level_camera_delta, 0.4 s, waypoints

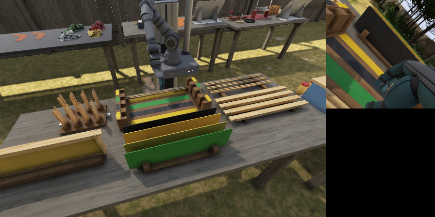R -27 516 738, 4 99 -13, 21 -13 -97, 30, tips 13 19 105, 18 62 106, 3 62 106. Base. Camera 613, -2 69 72, 100 3 0

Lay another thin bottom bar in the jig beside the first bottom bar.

R648475430504499501497t500501500i500498499m500498499 B500500500
